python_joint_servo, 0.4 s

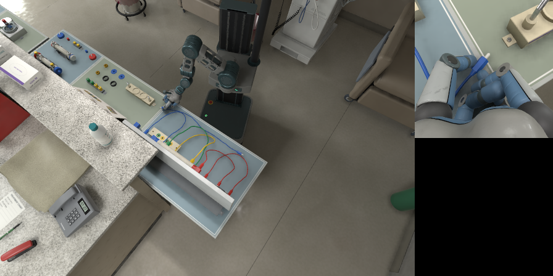R joints -17 106 47 130 -30 -29 88, 370 -357 786, 43 -53 -73, -88 -7 -47, 8, tips 0 -31 161, -16 0 125, 0 -4 145, 23 0 95. Torso joints 585. Base. Camera 1149 227 2247, -39 -14 -91, -29 96 -3
arm.servo_j([-0.291, 1.857, 0.815, 2.271, -0.518, -0.513, 1.529])
arm.gripper.move(0.008)
arm.move_thumb(0.000, -0.031, 0.161)
arm.move_index(-0.016, 0.000, 0.125)
arm.move_middle(0.000, -0.004, 0.145)
arm.move_ring(0.023, 0.000, 0.095)
torso.move(0.585)
base.move(0.000, 0.000, 0.000)

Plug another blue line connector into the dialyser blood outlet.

arm.servo_j([-0.290, 1.856, 0.817, 2.270, -0.515, -0.513, 1.531])
arm.gripper.move(0.000)
arm.move_thumb(0.000, -0.010, 0.160)
arm.move_index(-0.020, 0.000, 0.121)
arm.move_middle(0.000, -0.013, 0.137)
arm.move_ring(0.023, 0.000, 0.099)
